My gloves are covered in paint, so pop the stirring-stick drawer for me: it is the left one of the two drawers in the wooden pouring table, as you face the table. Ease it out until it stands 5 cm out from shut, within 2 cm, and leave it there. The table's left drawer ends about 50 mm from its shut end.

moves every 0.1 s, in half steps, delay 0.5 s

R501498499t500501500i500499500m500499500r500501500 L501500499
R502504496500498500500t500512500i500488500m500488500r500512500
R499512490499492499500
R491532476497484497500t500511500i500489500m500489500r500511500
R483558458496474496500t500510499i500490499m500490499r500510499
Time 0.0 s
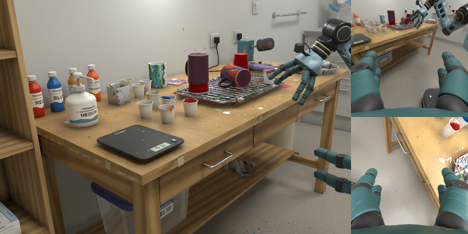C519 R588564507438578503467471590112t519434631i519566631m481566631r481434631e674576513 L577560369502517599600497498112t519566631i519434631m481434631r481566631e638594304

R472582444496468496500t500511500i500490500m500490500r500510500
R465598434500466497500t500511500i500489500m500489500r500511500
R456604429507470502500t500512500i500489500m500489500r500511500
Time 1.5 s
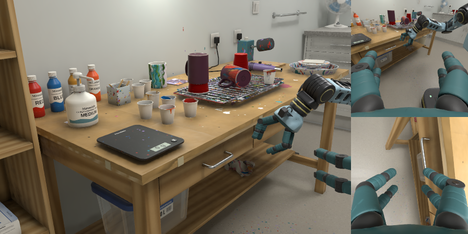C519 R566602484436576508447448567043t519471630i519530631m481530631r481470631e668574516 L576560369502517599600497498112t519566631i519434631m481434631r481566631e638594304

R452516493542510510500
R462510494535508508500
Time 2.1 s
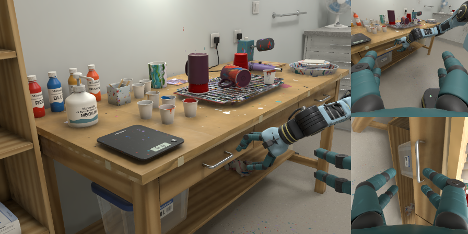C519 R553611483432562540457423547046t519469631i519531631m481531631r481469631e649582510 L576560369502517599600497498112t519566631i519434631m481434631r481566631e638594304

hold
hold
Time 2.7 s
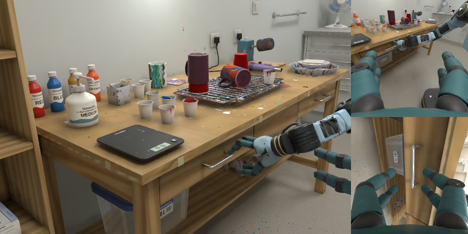C519 R547613482432551553461414534046t519468631i519531631m481531631r481469631e642588503 L577560369502517599600497498112t519566631i519434631m481434631r481566631e638594304

Re497494506
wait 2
R501500499
hold
Rt500501500i500499500m500499500r500501500
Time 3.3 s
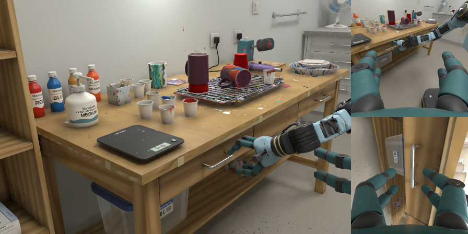C519 R547613482432551553461414534046t519469631i519531631m481531631r481469631e642588503 L577560369502517599600497498112t519566631i519434631m481434631r481566631e638594304

R493502507t500505500i500495500m500495500r500505500
R482508516
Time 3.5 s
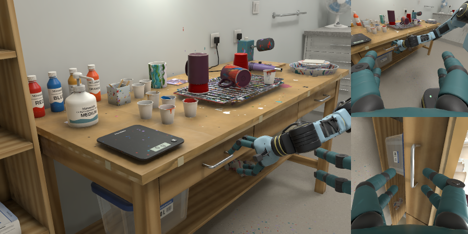C519 R548613482432551553461414534046t519469631i519531631m481531631r481469631e642587504 L577560369502517599600497498112t519566631i519434631m481434631r481566631e638594304

R469514529t500505500i500495500m500495500r500505500
R461520534t500505500i500495500m500495500r500505500
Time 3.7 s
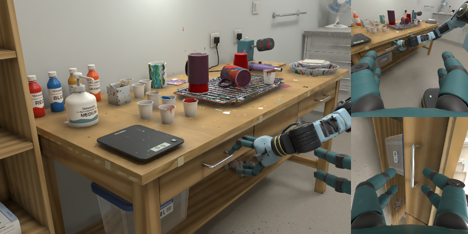C519 R548613482432551553461414534046t519469631i519531631m481531631r481469631e642587504 L577560369502517599600497498112t519566631i519434631m481434631r481566631e638594304

R459522535t500505500i500495500m500495500r500505500
R461522534t500505500i500495500m500495500r500505500
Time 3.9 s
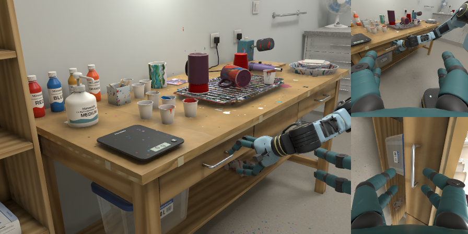C519 R548613482432551553461414534046t519469631i519531631m481531631r481469631e642587504 L577560369502517599600497498112t519566631i519434631m481434631r481566631e638594304

R466520529t500505500i500495500m500495500r500505500
R475516523t500505500i500495500m500495500r500505500
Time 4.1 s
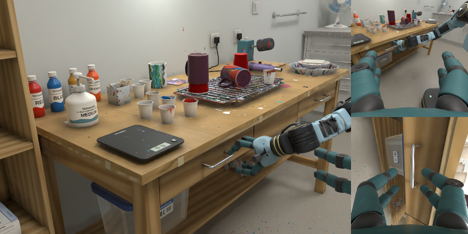C519 R547613483432551553461414534040t519472631i519528631m481528631r481472631e642587504 L577560369502517599600497498112t519566631i519434631m481434631r481566631e638594304

R484510515t500505500i500496500m500496500r500504500
Rt500505500i500496500m500496500r500504500
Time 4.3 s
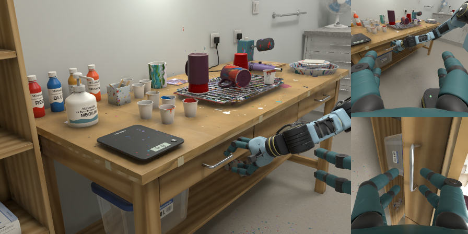C519 R544615486432551553462414534035t519475631i519526631m481526631r481474631e641587504 L577560369502517599600497498112t519566631i519434631m481434631r481566631e638594304

Rt500505500i500496500m500496500r500504500
Rt500505500i500496500m500496500r500504500
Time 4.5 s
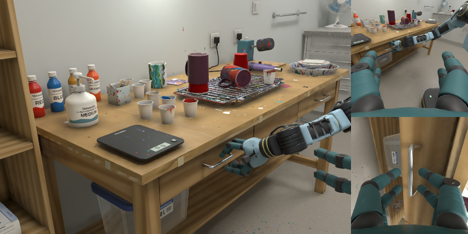C519 R540617488432551553462414534029t519478631i519523631m481523631r481477631e640587503 L576560369502517599600497498112t519566631i519434631m481434631r481566631e638594304

Rt500505500i500496500m500496500r500504500
Rt500505500i500496500m500496500r500504500
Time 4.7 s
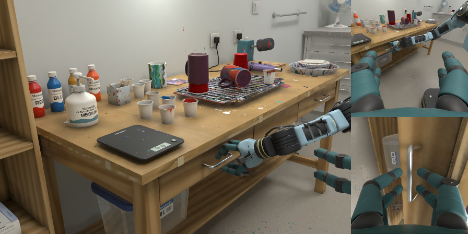C519 R538618490432551553461414534023t519481631i519520631m481520631r481480631e639587503 L576560369502517599600497498112t519566631i519434631m481434631r481566631e638594304

Rt500503500i500496500m500496500r500504500
Rt500499500i500496500m500496500r500504500
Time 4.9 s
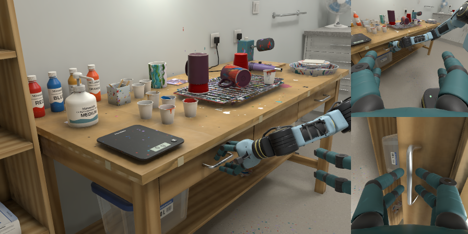C519 R537619491432551553461414534018t519484631i519518631m481518631r481482631e639587503 L576560369502517599600497498112t519566631i519434631m481434631r481566631e638594304

Ri500501500m500495500r500504500
R503498497i500501500m500501500r500505500
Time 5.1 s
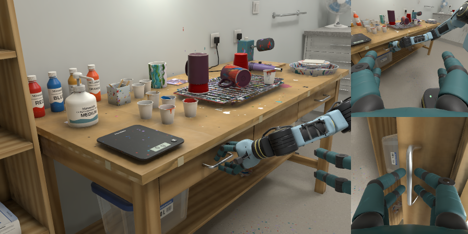C519 R536619491432551553461414534012t519487631i519515631m481515631r481485631e639587503 L577560369502517599600497498112t519566631i519434631m481434631r481566631e638594304

R506500495t500507498i500493498m500494498r500506498
R513500488t500513495i500483493m500485493r500515493
